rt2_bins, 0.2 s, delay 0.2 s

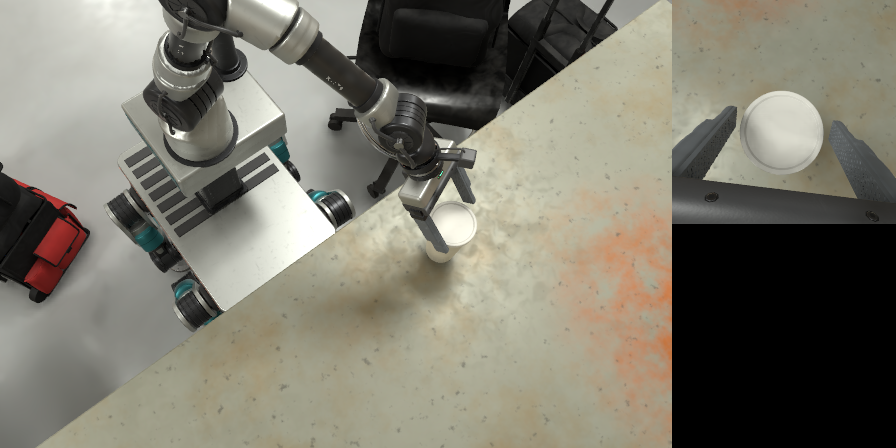R 507 262 1021, 46 19 -87, 38 -93 0, 103. Camera 709 -171 2079, -29 22 -93, 61 79 0

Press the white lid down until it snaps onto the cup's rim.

0 128 128 128 128 128 128 76
